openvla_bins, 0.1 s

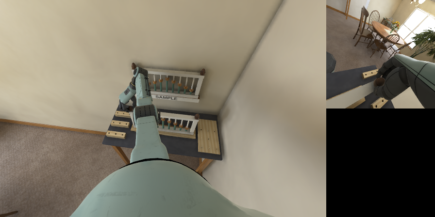R -227 -3 936, 0 61 80, -86 41 -31, 25, tips 19 33 149, 31 77 151, 8 78 150, -13 48 80. Base. Head -9 53. Camera 1803, 0 -61 -79

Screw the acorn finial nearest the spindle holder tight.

128 128 128 128 133 135 22 128 133 127 127 126 127 128 128 127 128 128 126 128 128 128 128 128
